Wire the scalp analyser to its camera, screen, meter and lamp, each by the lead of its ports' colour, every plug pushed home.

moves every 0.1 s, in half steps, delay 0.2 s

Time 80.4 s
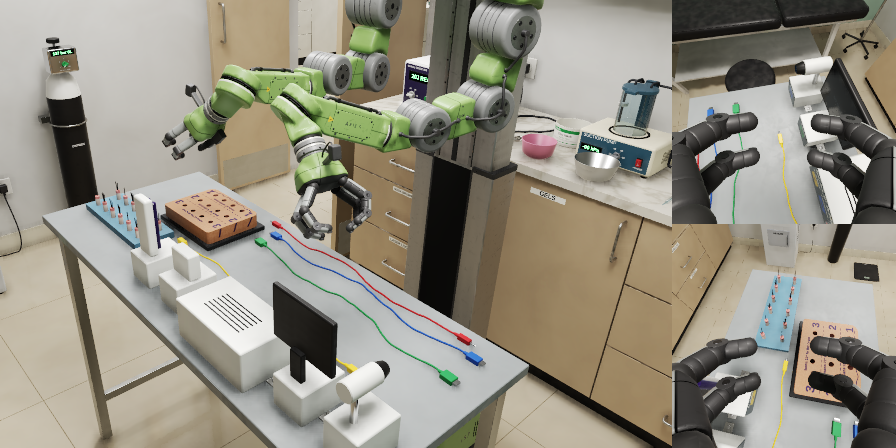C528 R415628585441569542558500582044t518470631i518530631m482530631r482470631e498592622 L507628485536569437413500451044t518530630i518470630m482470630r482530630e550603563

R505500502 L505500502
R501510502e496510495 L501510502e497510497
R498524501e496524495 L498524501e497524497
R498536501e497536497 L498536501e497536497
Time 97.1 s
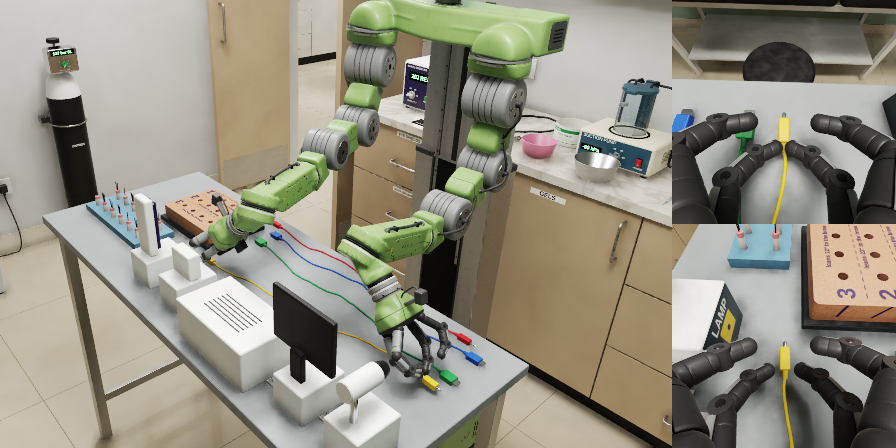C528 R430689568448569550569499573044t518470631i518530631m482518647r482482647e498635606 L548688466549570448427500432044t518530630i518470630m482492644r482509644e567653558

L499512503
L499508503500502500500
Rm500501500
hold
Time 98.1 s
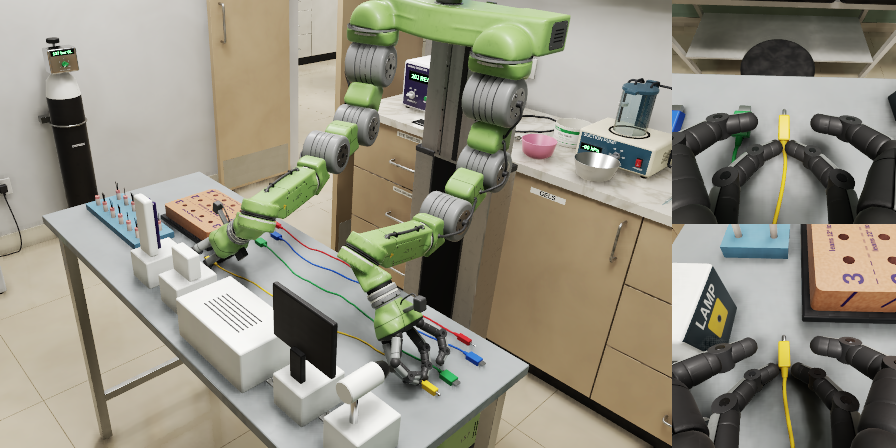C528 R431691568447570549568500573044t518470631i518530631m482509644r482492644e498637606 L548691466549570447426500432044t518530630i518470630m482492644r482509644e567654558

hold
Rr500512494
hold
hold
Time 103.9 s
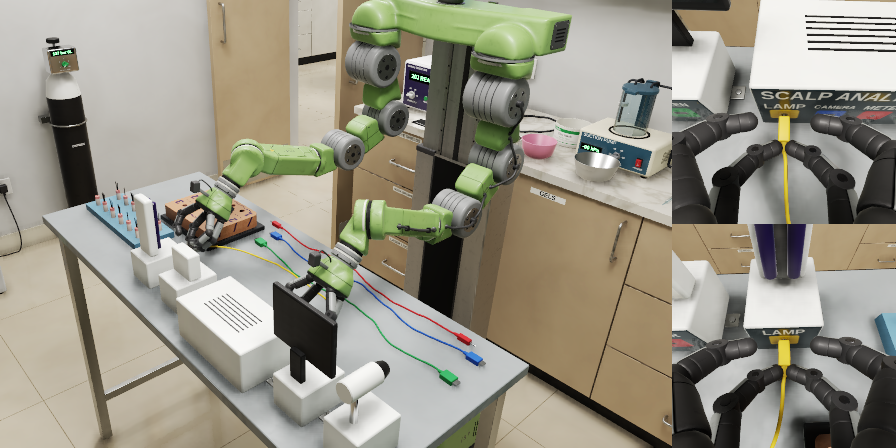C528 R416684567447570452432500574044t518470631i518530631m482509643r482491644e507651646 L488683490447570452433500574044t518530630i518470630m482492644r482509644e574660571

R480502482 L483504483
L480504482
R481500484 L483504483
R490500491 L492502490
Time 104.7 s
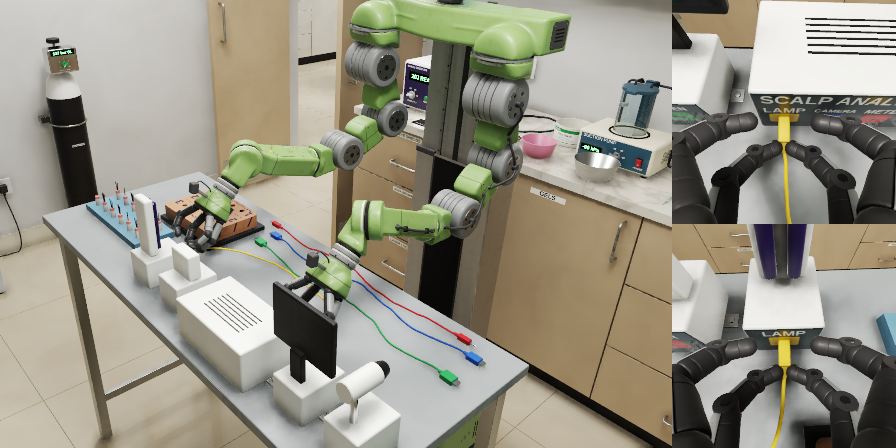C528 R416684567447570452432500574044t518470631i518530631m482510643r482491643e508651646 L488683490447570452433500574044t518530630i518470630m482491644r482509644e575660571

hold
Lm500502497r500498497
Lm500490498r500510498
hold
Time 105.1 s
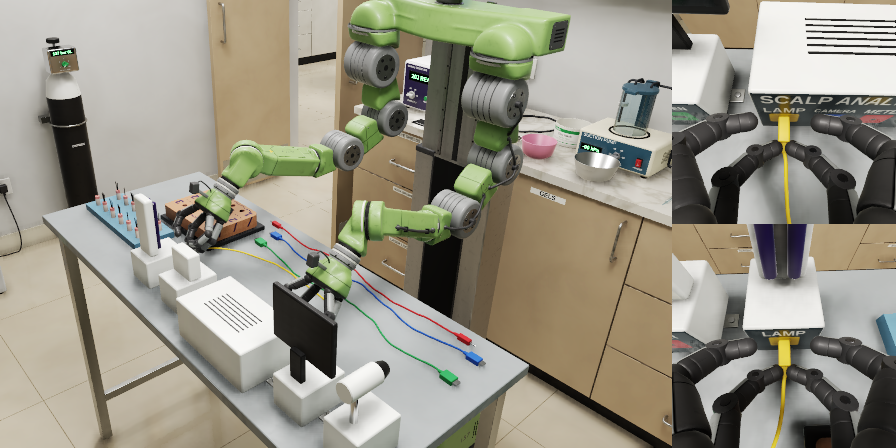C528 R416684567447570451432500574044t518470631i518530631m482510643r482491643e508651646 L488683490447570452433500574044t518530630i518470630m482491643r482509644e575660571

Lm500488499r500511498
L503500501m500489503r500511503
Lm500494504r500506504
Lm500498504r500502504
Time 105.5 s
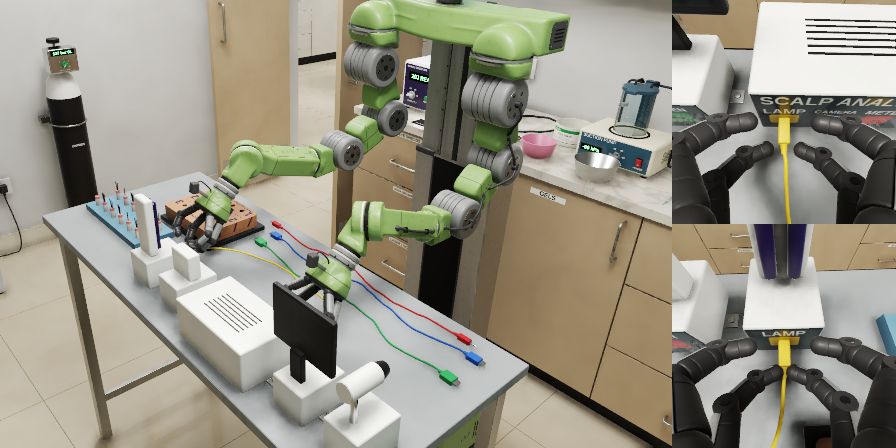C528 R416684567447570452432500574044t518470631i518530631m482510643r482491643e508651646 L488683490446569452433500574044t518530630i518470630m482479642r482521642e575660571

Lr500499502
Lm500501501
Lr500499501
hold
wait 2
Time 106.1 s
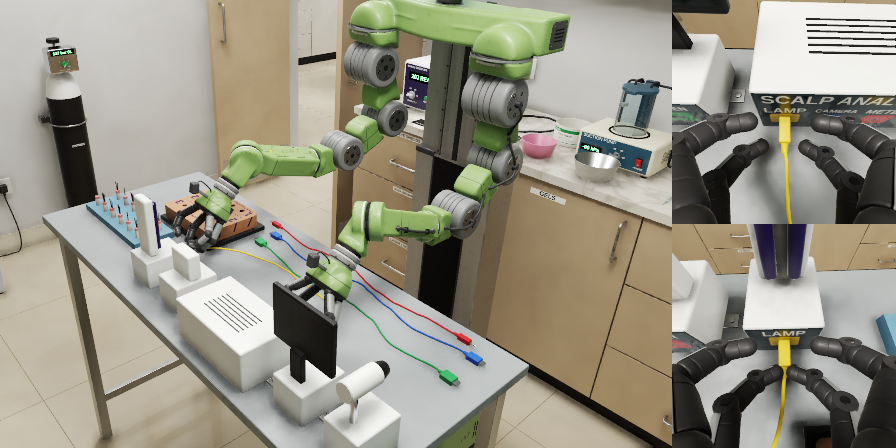C528 R416684567447570451432500574044t518470631i518530631m482510643r482491643e508651646 L488683490446569452433500574044t518530630i518470630m482477646r482523646e575660572

hold
L500500500
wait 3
Rm500511499r500489499
Rm500510498r500490498
Rm500510498r500490498
Rm500513501r500486500
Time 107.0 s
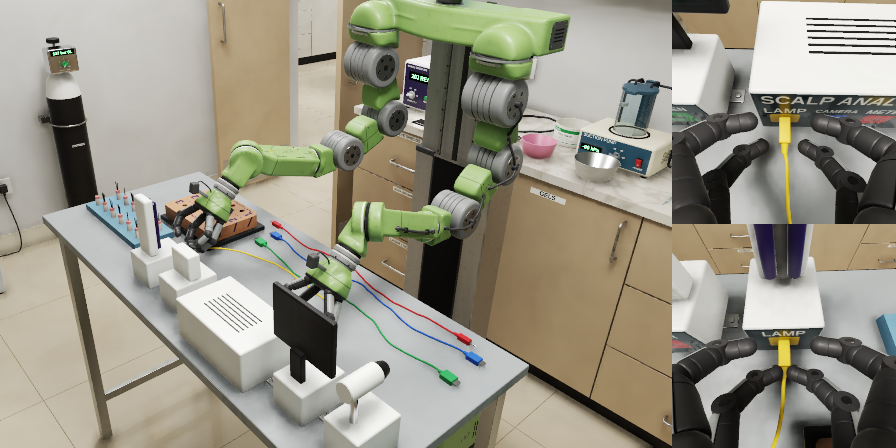C528 R416684567447569451432500574044t518470631i518530631m482514641r482487642e508651646 L488684490446569452433500574044t518530630i518470630m482477646r482523646e575660571

R503498503m500507503r500492503
Rm500503504r500496504
Rm500499504r500501504
hold
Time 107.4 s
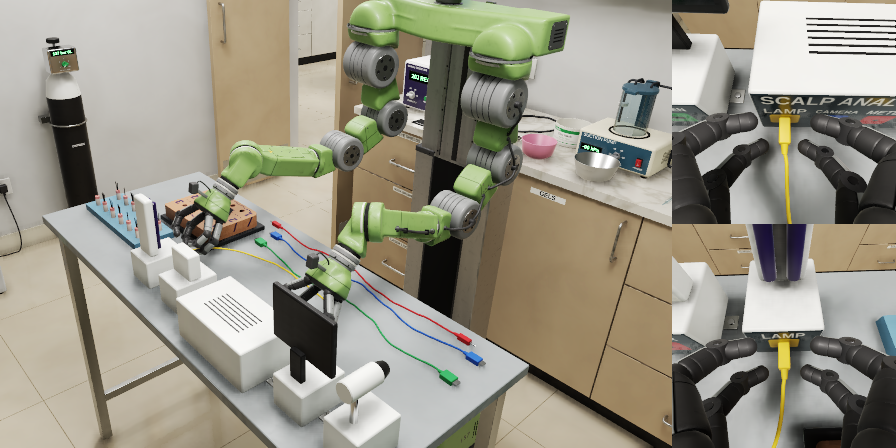C528 R416684567447569451433500574044t518470631i518530631m482525644r482475644e508651646 L488684490446569452433500574044t518530630i518470630m482477646r482523646e575660572

hold
R515484518500502500500r500501501 L514484518500498500500
R526468539500508500500 L528468532500492500500
R518462564500524500500 L541464533500476500500
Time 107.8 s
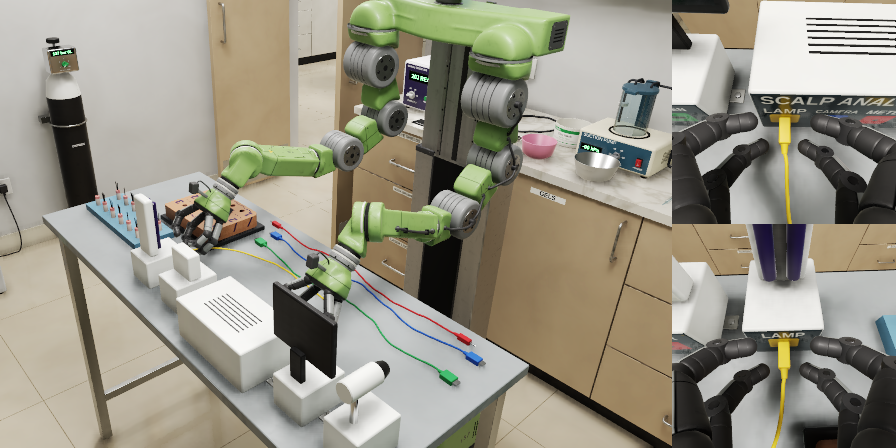C528 R418682569446570452433500575044t518470631i518530631m482523646r482477646e509651647 L489682492447569451432500573044t518530630i518470630m482477646r482523646e576660573

R505468584500538500500 L549470526500462500500
R496476594500548500500 L546478525500454500500
R494482595500552500500 L540482530500450500500
R497486596502552499500e520504518 L532486539501448497500
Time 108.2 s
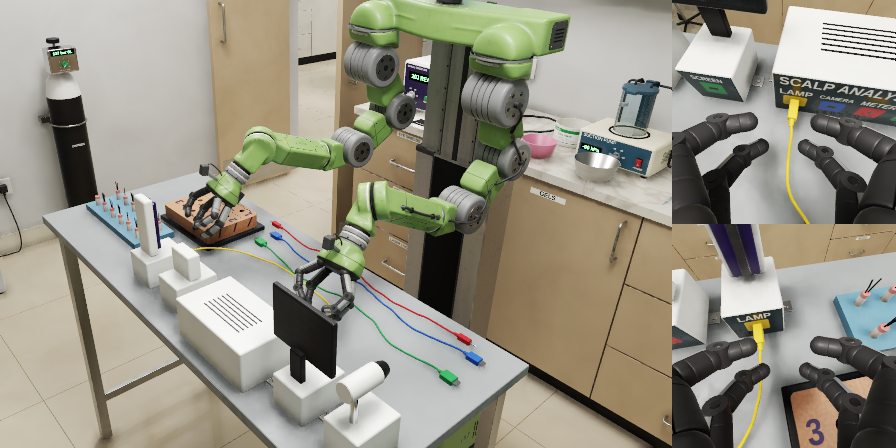C528 R419676585437569466453500588044t518470631i518530631m482523646r482477647e517651653 L498676497460569440417500556044t518530630i518470630m482477646r482523646e580660579

R499488597502554499500e516508513 L528490545501446497500
R502490594500556500500e512504508 L522492551500444500500
R505494590501556502500 L517496554500444500500
R505498584503556501500 L510498554500446500500
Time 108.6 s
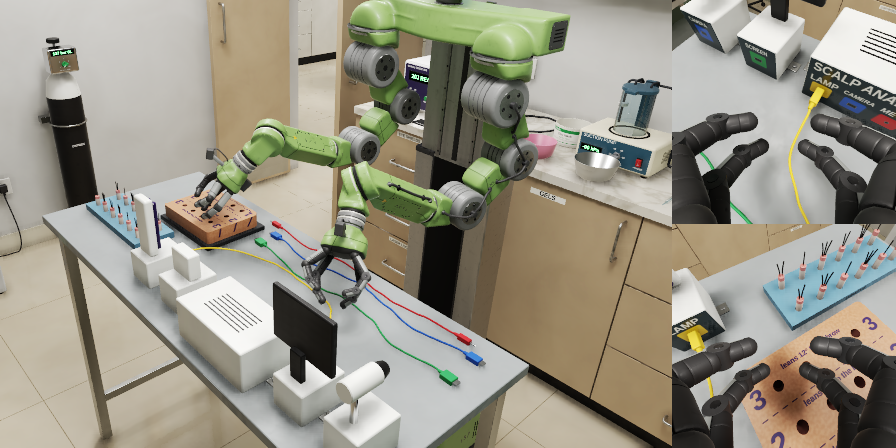C528 R418674605429570492489501599044t518470631i518530631m482523646r482477647e521652657 L505674505485570430402500520044t518530630i518470630m482477646r482523646e579658581

R504500576502556499500 L507500551499446498500
R504500565502556499500 L504502548499446498500
R506502558502556499500 L502502542500446500500
R506502547500552500500 L499502537502448499500
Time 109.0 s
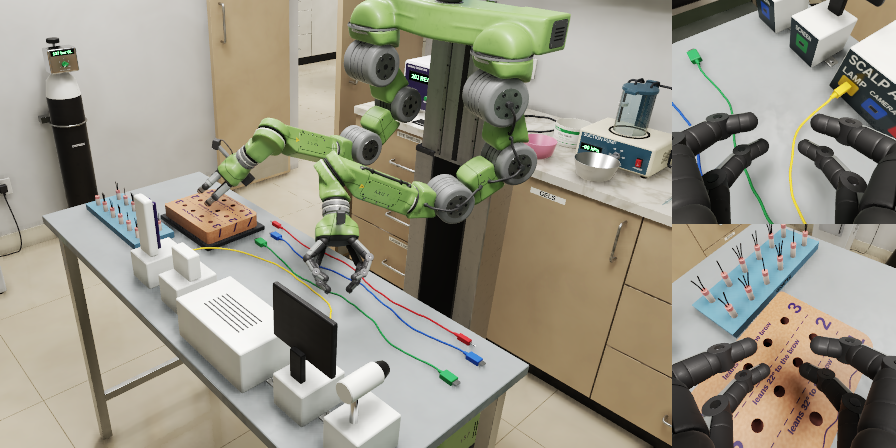C528 R420674624432570524534500594044t518470631i518530631m482523646r482477647e520651656 L508674517517569430403500476044t518530630i518470630m482477646r482523646e570653581

R505502535500546500500e468502474 L498502529502454499500
R503500518503530501500 L500500517500472500500
R502498506
hold
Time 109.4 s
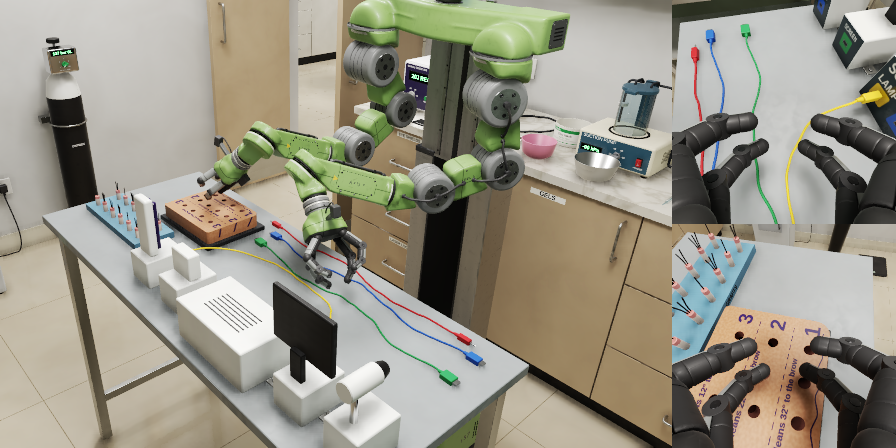C528 R420675630441569542558500582044t518470631i518530631m482523646r482477647e515651652 L508675522536569437413500451044t518530630i518470630m482477646r482523646e559647580

R504496500500500500500 L504498500501500502500
R503498501
hold
hold
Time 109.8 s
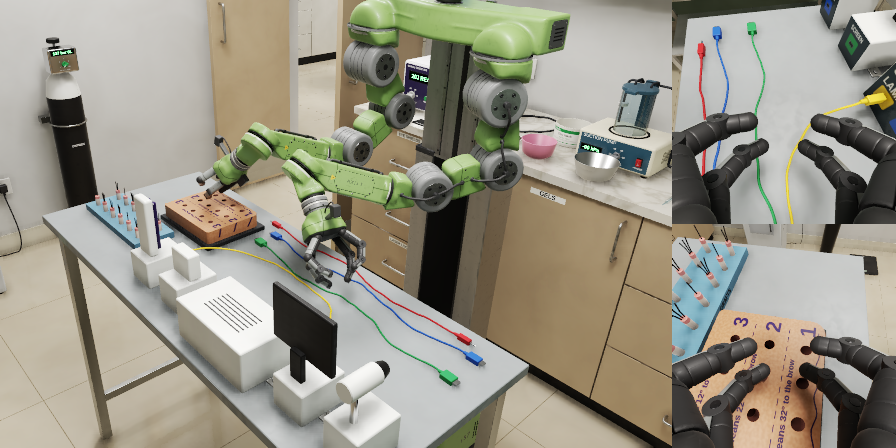C528 R420674630441569542558500582044t518470631i518530631m482523646r482477647e515650652 L508675522535569437413500451044t518530630i518470630m482477646r482523646e559647580

hold
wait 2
R502500499
R502500499
hold
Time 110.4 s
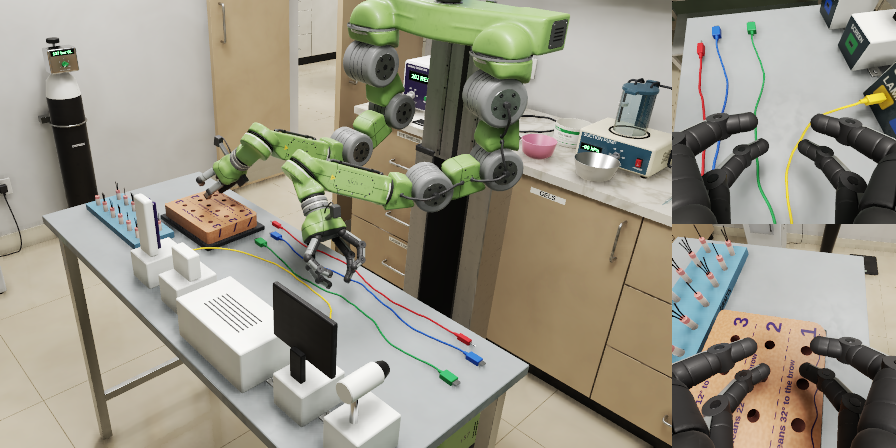C528 R420674630441569542558500582044t518470631i518530631m482523646r482477647e515651652 L508675522535569437413500451044t518530630i518470630m482477646r482523646e559647580

hold
B500503500
B499512500
B498525500
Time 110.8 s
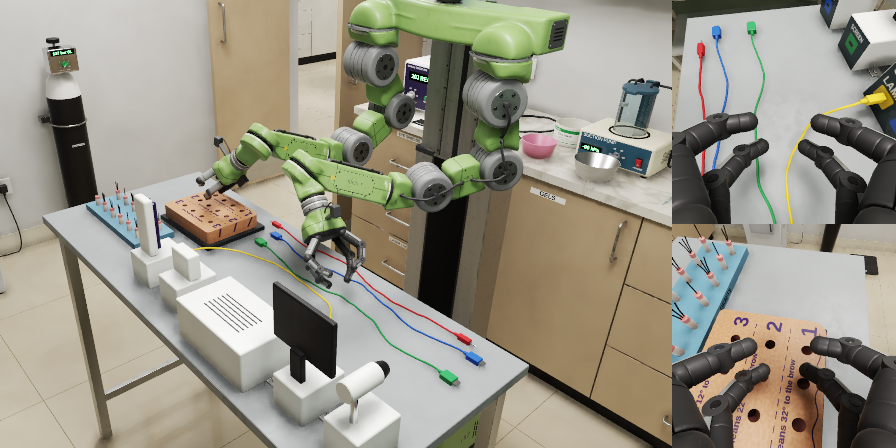C528 R420675630441569542558500582044t518470631i518530631m482523646r482477647e515651651 L508675522535569437413500451044t518530630i518470630m482477646r482523646e560647580

B497537500
B497548500
L509500494 B496556501
B496560501
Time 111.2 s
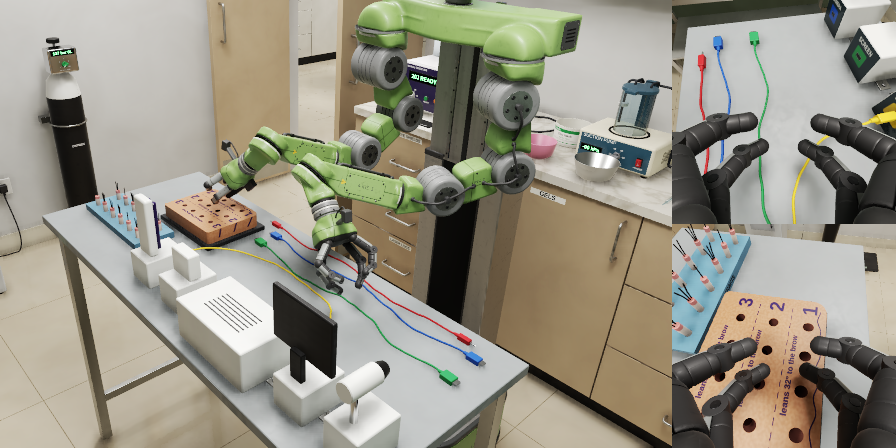C528 R431675620441569542558500582044t518470631i518530631m482523646r482477647e525650641 L518675512535569437413500451044t518530630i518470630m482477646r482523646e570647570

B496562500
B496560500
B496556500
B496548500
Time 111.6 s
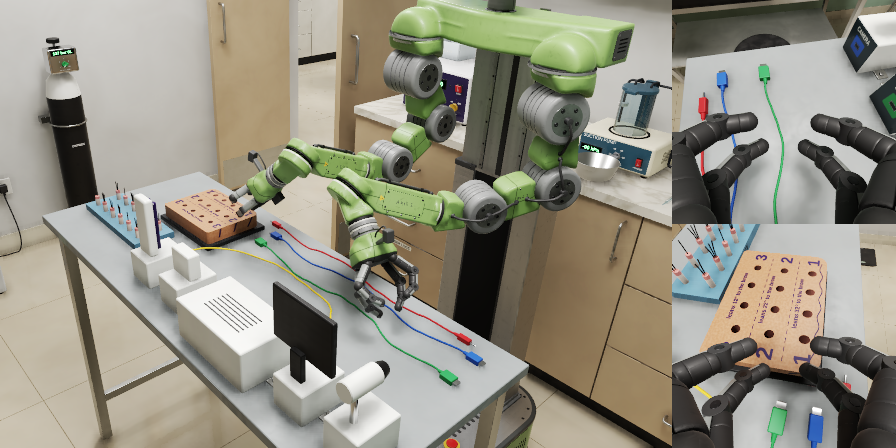C528 R452674599441569542558500582044t518470631i518530631m482523646r482477647e544651623 L540675491535570437413500451044t518530630i518470630m482477646r482523646e589647551

B497539500
B498528501
B499515500
hold
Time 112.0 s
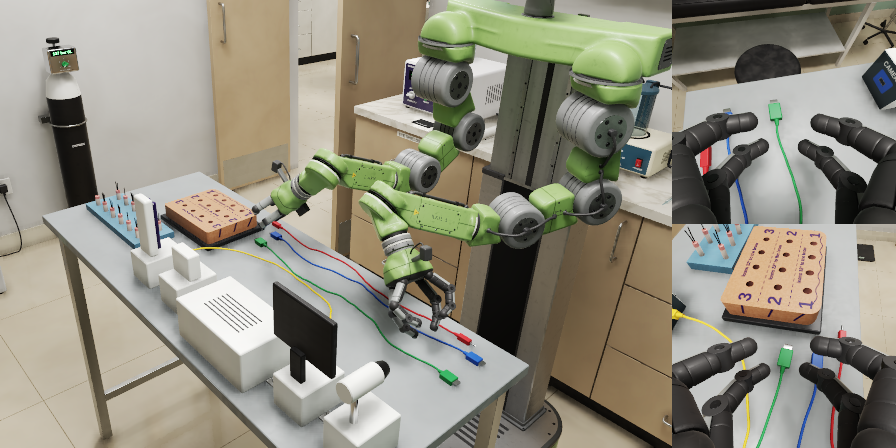C528 R464674588441569542558500582044t518470631i518530631m482523646r482477647e557651611 L552675480535570438413499451044t518530630i518470630m482477646r482523646e602647539

hold
hold
hold
R507496497500500500500
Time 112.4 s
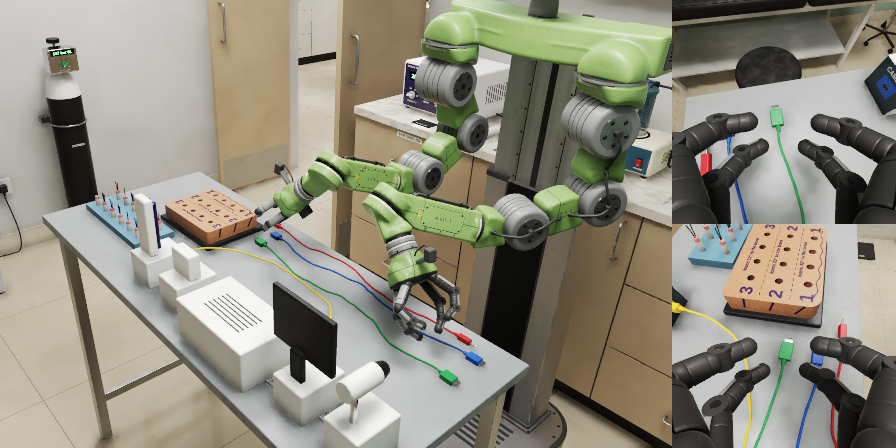C528 R463675589441569542558500582044t518470631i518530631m482523646r482477647e558651610 L551675481535569437413500451044t518530630i518470630m482477646r482523646e603647539

hold
hold
hold
hold
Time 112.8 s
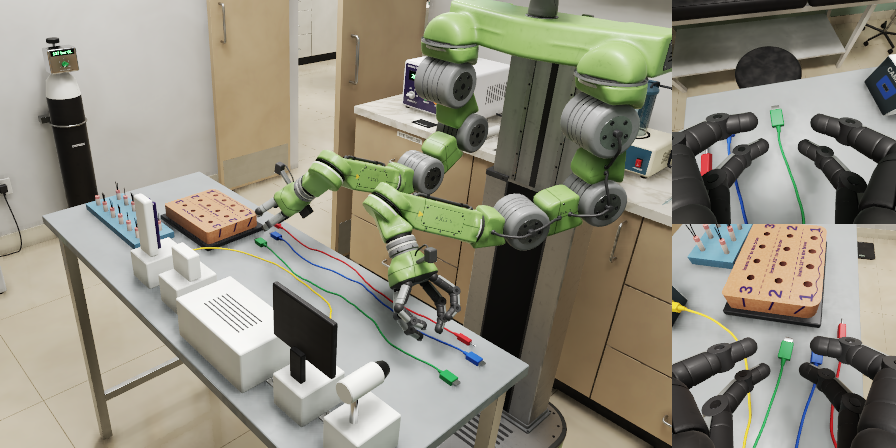C528 R464674588441569542558500582044t518470631i518530631m482523646r482477647e558651610 L552675481535570437413500451044t518530630i518470630m482477646r482523646e603647539

R484520513500520500500 L522518479500486500500
R469540521500540500500 L539540457500472500500
R472552515500538500500 L533556459500474500500
R485556506500524500500 L517558478500482500500
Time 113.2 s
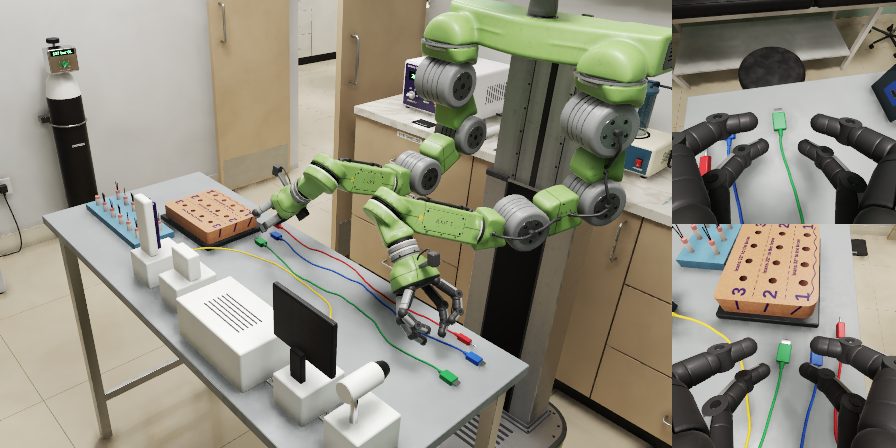C528 R460680592450570551572500570044t518470631i518530631m482523646r482477647e553650607 L556680475543569442420500440044t518530630i518470630m482477646r482523646e602648536

R496550506501512502500 L510550494
R502538506499504503500 L507538502
R506522504 L505520502
hold
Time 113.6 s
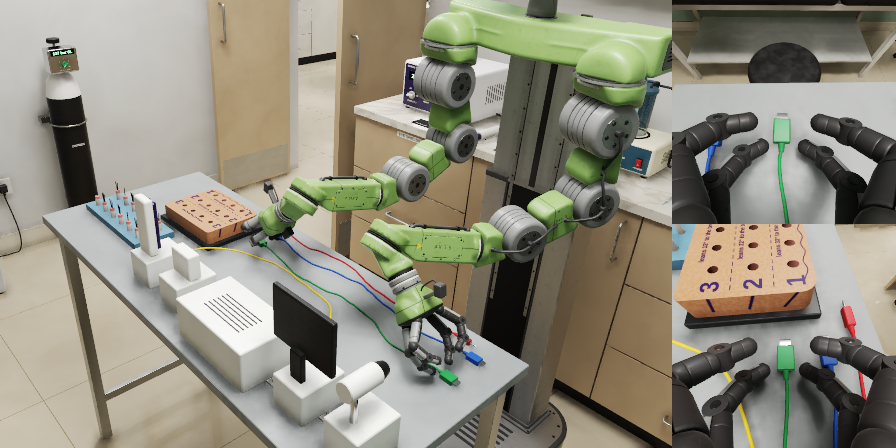C528 R458690592454569556577500564044t518470631i518530631m482523646r482477647e549653604 L558690474546569445423500436044t518530630i518470630m482477646r482523646e602652535

hold
L500500500
hold
R501500497r500499500
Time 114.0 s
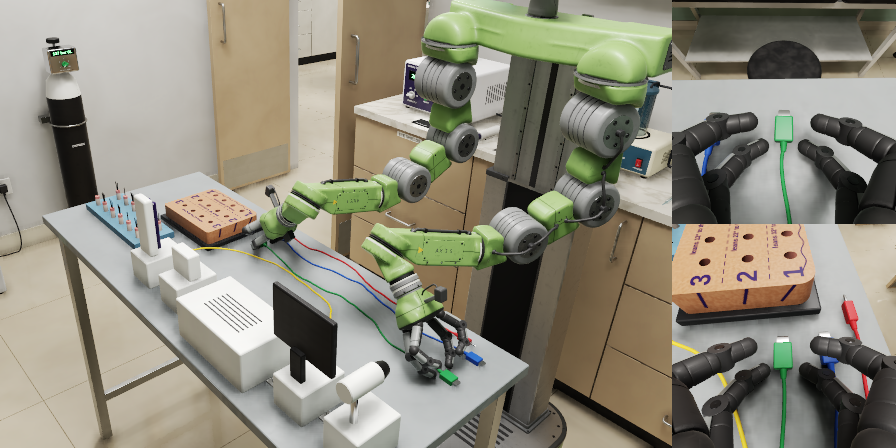C528 R459691592454569555577500564044t518470631i518530631m482523646r482478647e549653604 L558691474546569445423500436044t518530630i518470630m482477646r482523646e602653535

R502500495m500499501r500498500
Rr500497500
Rr500497500
Rr500499500
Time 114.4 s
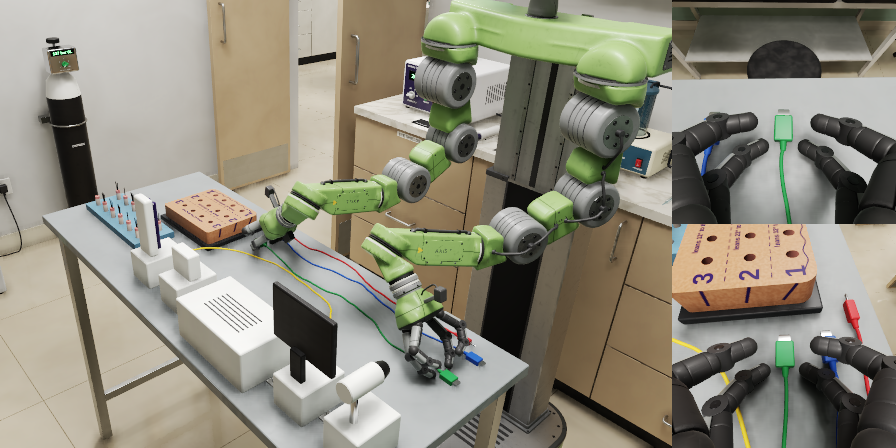C528 R459691592454569555577500564044t518470631i518530631m482523647r482476647e549653604 L558691474546569444423500436044t518530630i518470630m482477646r482523646e602653535

Rm500498500r500501500
Rr500502500
R501500502m500498499
R501498502
Rm500498498
Rm500500499
Rm500501500
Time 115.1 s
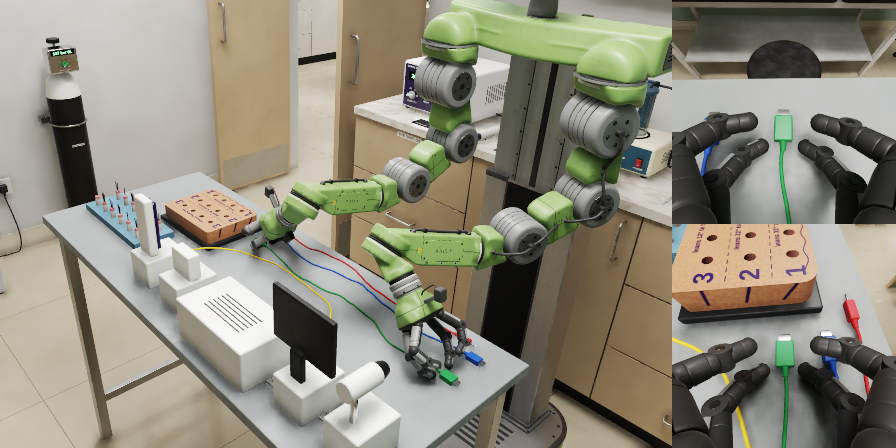C528 R458691592454569555577500564044t518470631i518530631m482521645r482477647e549653604 L558691474546569445423500436044t518530630i518470630m482477646r482523646e602653535

Rm500502501
hold
hold
R502498499
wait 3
Lm500516498r500484498
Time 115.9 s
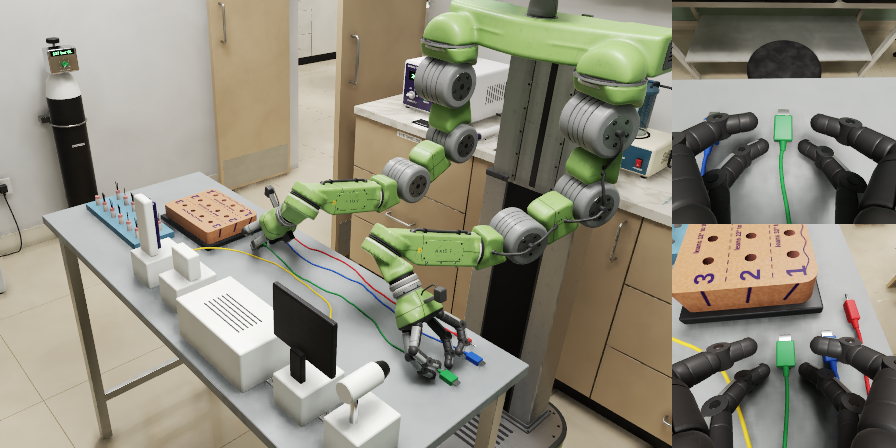C528 R458691592454569555577500564044t518470631i518530631m482523646r482477647e549653604 L558691474546569444423500436044t518530630i518470630m482477646r482523646e602653535

Lm500522491r500478491
R503498501 Lm500522491r500478491
Lm500521489r500479489
Lm500521489r500479489
hold
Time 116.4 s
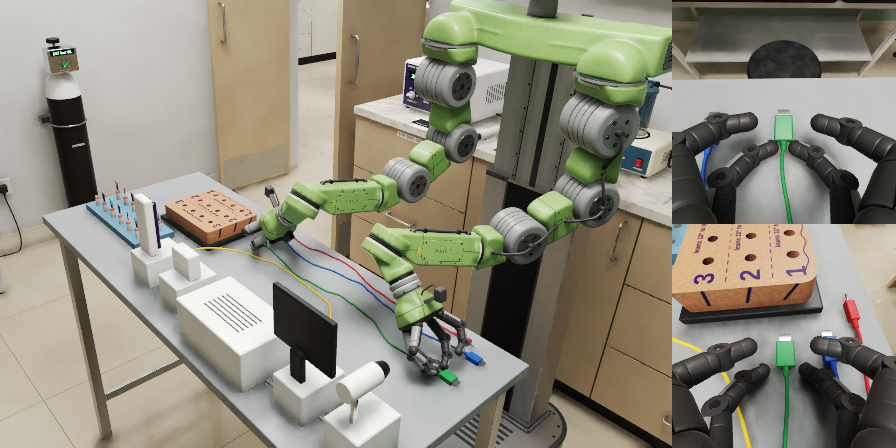C528 R458691592454569555577500564044t518470631i518530631m482523646r482477647e549653604 L558691474546569444423500436044t518530630i518470630m482487644r482513644e602653535

hold
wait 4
L504498500
hold
hold
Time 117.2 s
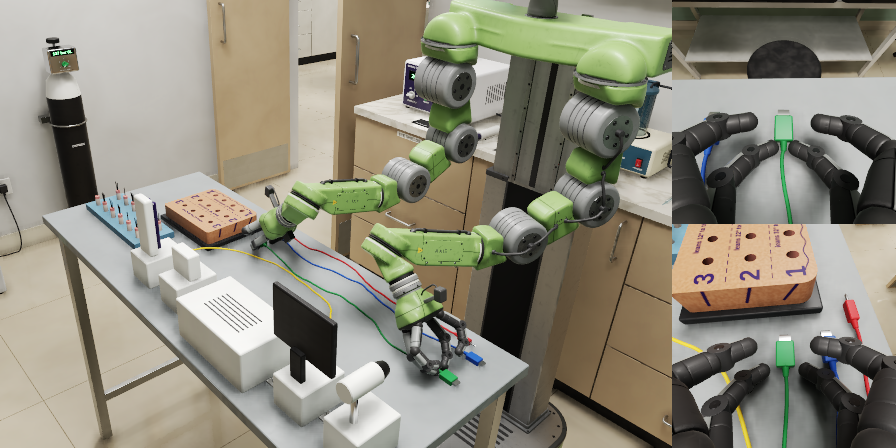C528 R458690592454569555577500564044t518470631i518530631m482523646r482477647e549653604 L558691474546569444423500436044t518530630i518470630m482487644r482513644e602653535

hold
Rm500484498r500516498
Rm500478491r500522491
Rm500478491r500522491
Rm500479489r500521489
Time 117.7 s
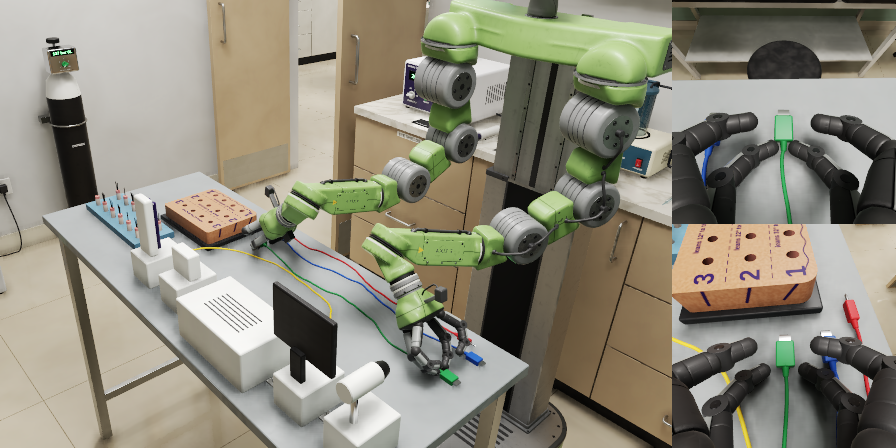C528 R458691592454569555577500564044t518470631i518530631m482515646r482485646e549653604 L558691474546569444423500436044t518530630i518470630m482487644r482513644e602653535

Rm500479489r500521489
hold
hold
hold
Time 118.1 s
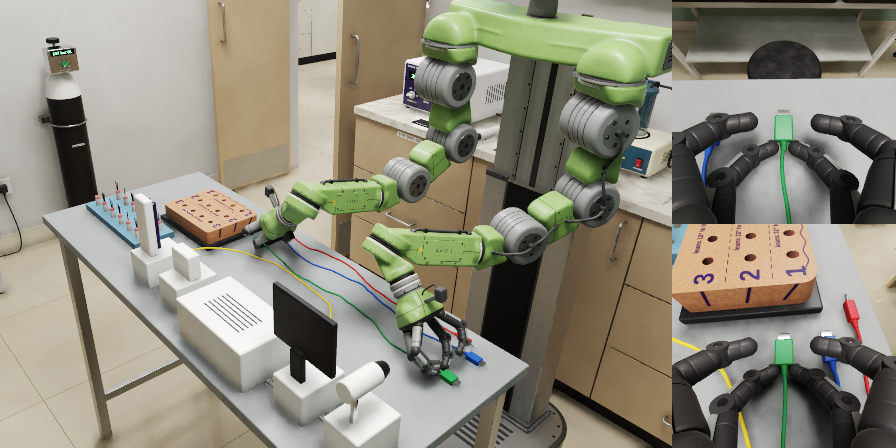C528 R458691592454569555577500564044t518470631i518530631m482512644r482487644e549653604 L558691474546569444423500436044t518530630i518470630m482487644r482513644e602653535

hold
R504466494 L499468503
R508432486500498500500 L493434505500502500500
R506410478500484500500 L487410505500514500500
R504406471500468500500 L483404500500530500500
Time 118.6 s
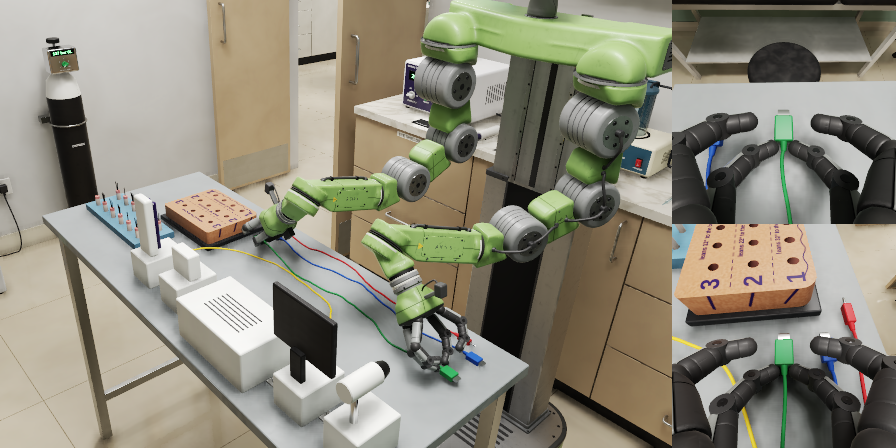C528 R459684590453569555576500565044t518470631i518530631m482512644r482487644e548651603 L557684474545569444423500437044t518530630i518470630m482487644r482513644e601649535

R499408464500454500500 L479408491500542500500
R492418458500446500500 L478418483500550500500
R484434455500442500500 L478434472500554500500
R480446450500442500500e502504506 L478446466499556498500e513504499
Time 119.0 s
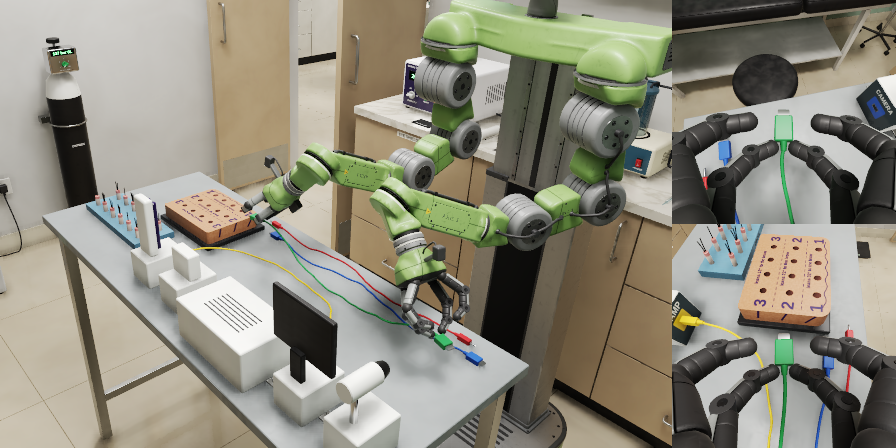C528 R458665582439570538553500585044t518470631i518530631m482512644r482487644e552647605 L552665472528570434408500461044t518530630i518470630m482487644r482513644e604645536

R488462436501442502500 L468462472498556501500
R499476421501442502500 L455476483498556501500
R510490410498440501500 L448488493498556501500
R515502406498440501500 L444504498500556500500
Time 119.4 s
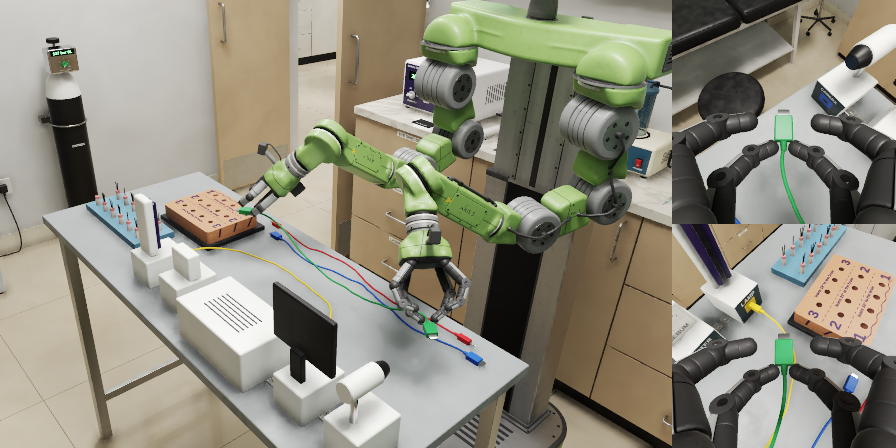C528 R455656565428569505507499600044t518470631i518530631m482512644r482487644e553647606 L542656466495569428400501507044t518530630i518470630m482487644r482513644e608648536

R520516404498442501500 L441518504501556502500
R524528402498442501500 L439530509501556502500
R528542407500444500500 L439542515501554502500
R532552412499444498500 L442550521499552503500
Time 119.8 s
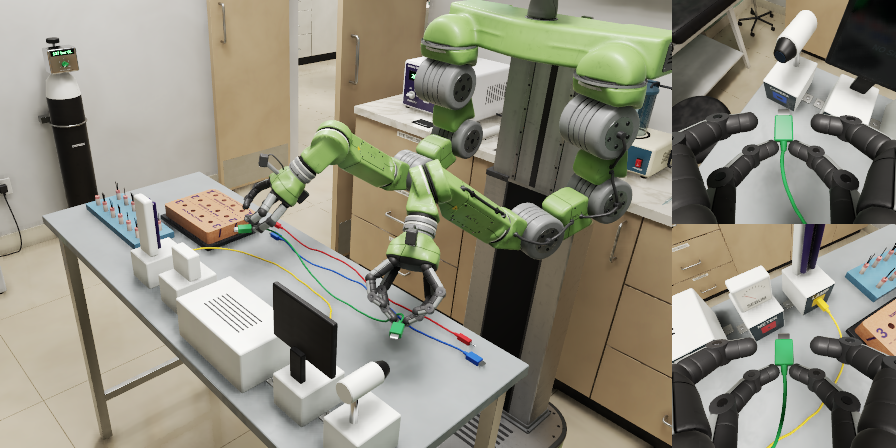C528 R458659546431569478470499595044t518470631i518530631m482512644r482487644e553649605 L530659467470570435409501542044t518530630i518470630m482487644r482513644e610651535

R536560422497448499500 L446560527501550502500
R536562432497454499500 L453564529500544500500
R526568456497468499500 L469568521500528500500
R512566480 L487566510501514502500
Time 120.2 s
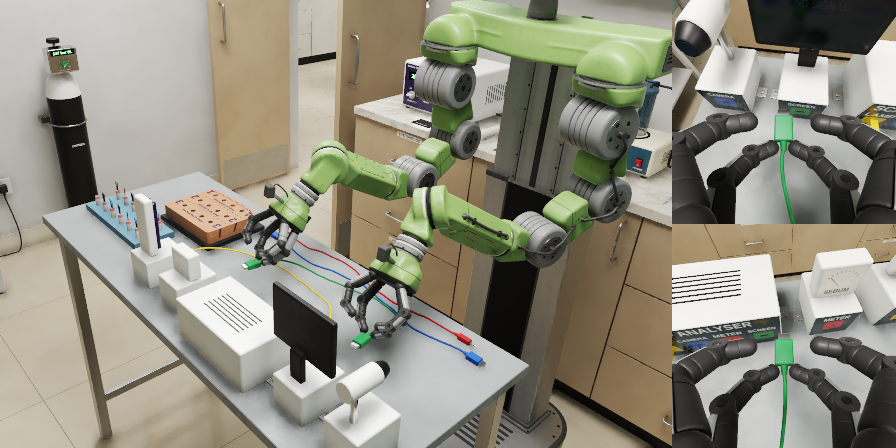C528 R465671528444570455437499577044t518470631i518530631m482512644r482487644e554653605 L517671472449569449430501571044t518530630i518470630m482487644r482513644e613656535

R505544496500496500500 L499544503
R503516501500498500500
hold
hold
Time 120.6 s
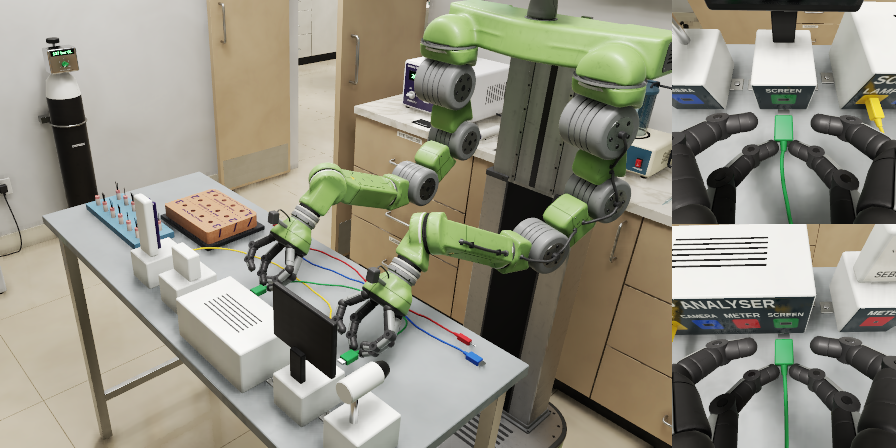C528 R466680525448569451431500573044t518470631i518530631m482512644r482487644e555656606 L515680473446569452434500575044t518530630i518470630m482487644r482513644e615659536

R491510495 L491510493
R480518488 L482520486
R480514486 L481516484
R485504489 L487504488
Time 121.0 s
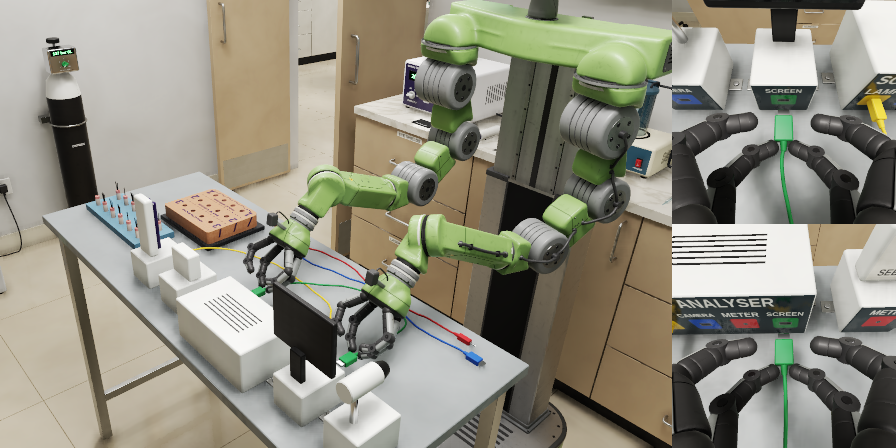C528 R464682524448569451431500573044t518470631i518530631m482512644r482487644e553656605 L513682471446569452434500575044t518530630i518470630m482487644r482513644e613660535

R490498491 L492498490
R493498492 L493498492
R492498490 L490498491
R489500487 L489500489
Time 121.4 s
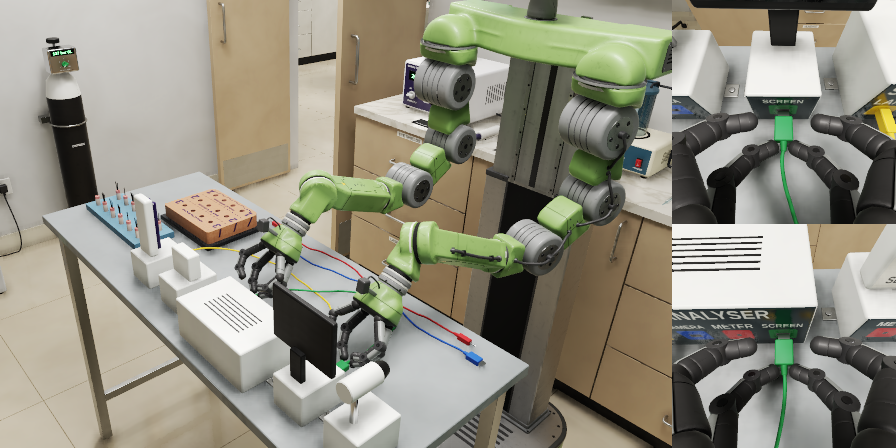C528 R462683522448570451431500573044t518470631i518530631m482512644r482487644e550656603 L510683469446569453434500575044t518530630i518470630m482487644r482513644e610659533

L492502490
R491500493
hold
hold
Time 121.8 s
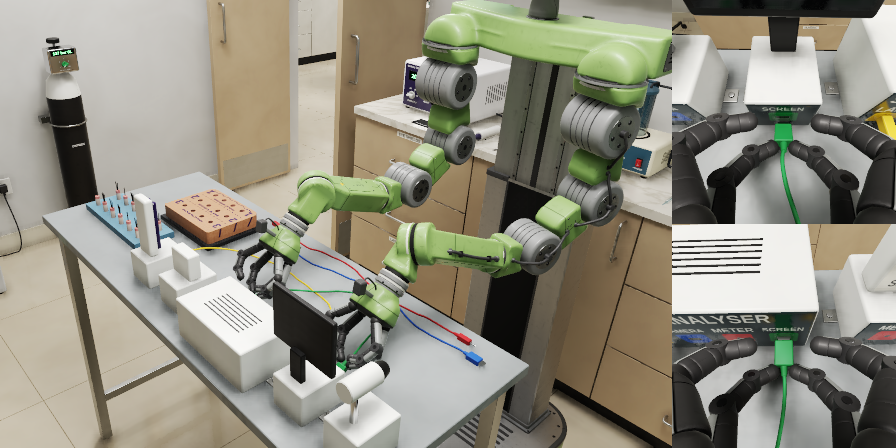C528 R461683521448570451431500573044t518470631i518530631m482512644r482487644e549656602 L509683468446569452434500575044t518530630i518470630m482487644r482513644e608658532

L510498509
L521498520
L525500525
L523500519
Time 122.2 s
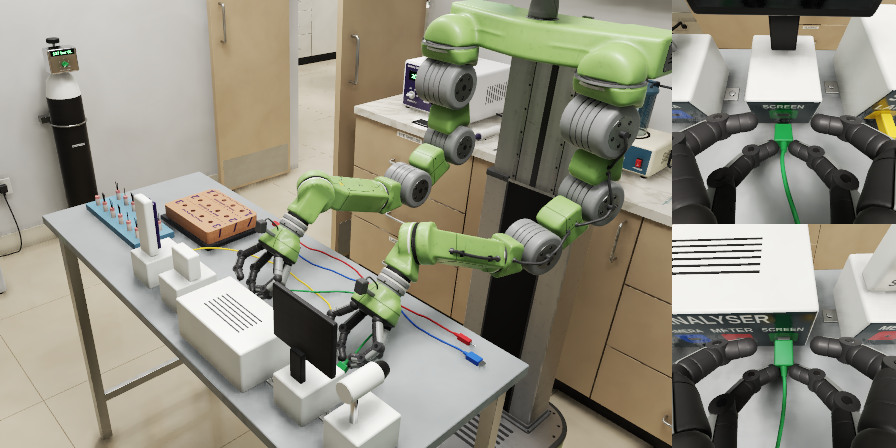C528 R461683521448570451431500573044t518470631i518530631m482512644r482487644e549656602 L512683470446569452434500575044t518530630i518470630m482487644r482513644e611659534

L513502512
hold
hold
L499500498
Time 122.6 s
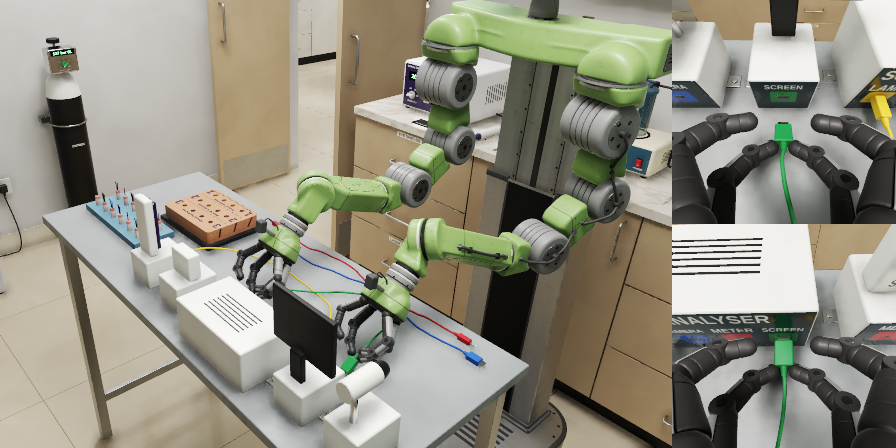C528 R461683521448570451431500573044t518470631i518530631m482512644r482487644e549656602 L514683473446569452434500575044t518530630i518470630m482487644r482513644e614660536

hold
hold
L497500499
L497502497
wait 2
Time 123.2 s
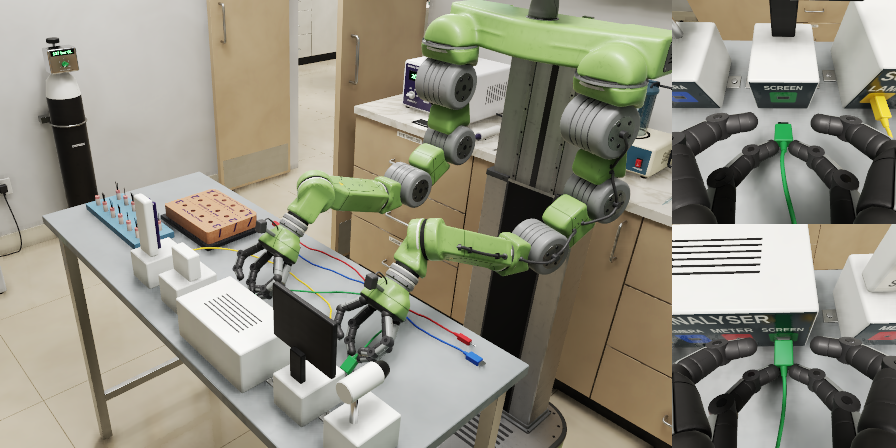C528 R461683521448570451431500573044t518470631i518530631m482512644r482487644e549656602 L514683472446569452434500575044t518530630i518470630m482487644r482513644e614660536

L500500500
hold
L503506503
L510514509
L516522513
L516526513
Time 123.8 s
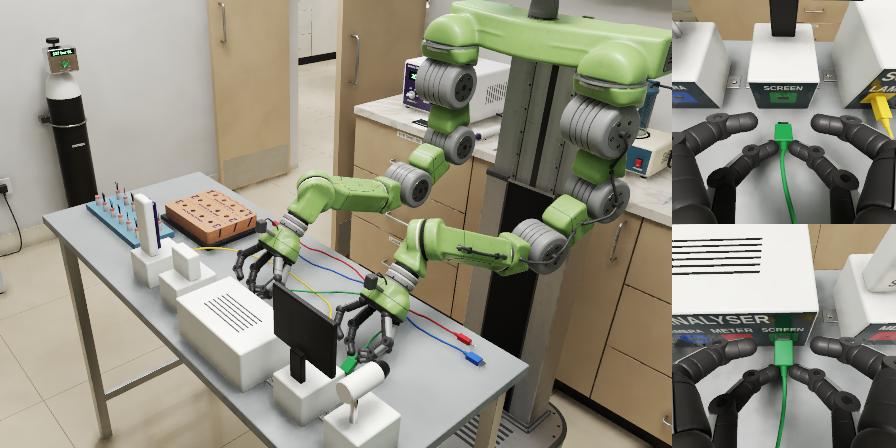C528 R461683521448570451431500573044t518470631i518530631m482512644r482487644e549656602 L515684473446569452434500575044t518530630i518470630m482487644r482513644e615661536

L513526512
L511526511
L507522508
hold
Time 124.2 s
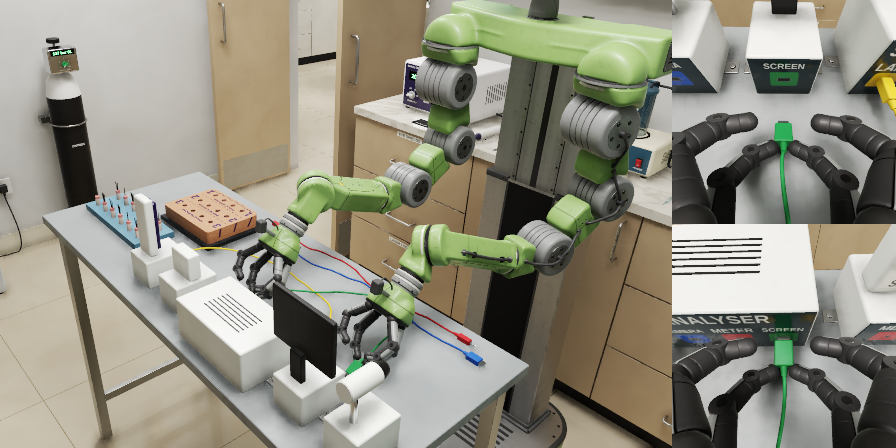C528 R461683521448570451431500573044t518470631i518530631m482512644r482487644e549656602 L518689476446569452434500575044t518530630i518470630m482487644r482513644e619663539

hold
hold
L499480496
L493458492
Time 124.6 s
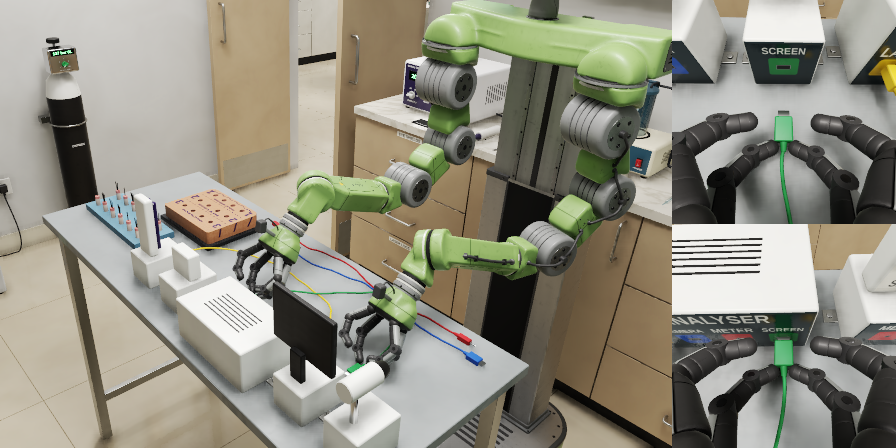C528 R461683521448570451431500573044t518470631i518530631m482512644r482487644e549656602 L518690476446569452434500575044t518530630i518470630m482487644r482513644e620663539

L483448483
L477456479
L483470485
hold
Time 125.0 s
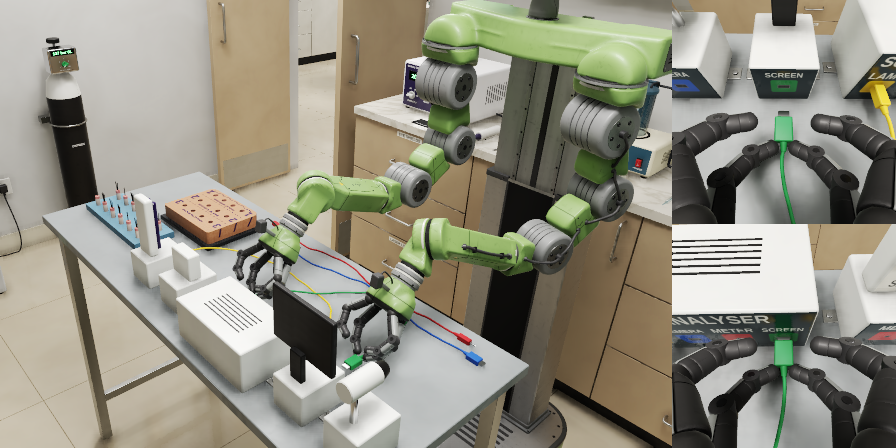C528 R461683521448570451431500573044t518470631i518530631m482512644r482487644e549656602 L515681473446569452434500575044t518530630i518470630m482487644r482513644e615660536

L499500498
hold
L497502499
L490510491
L481516484
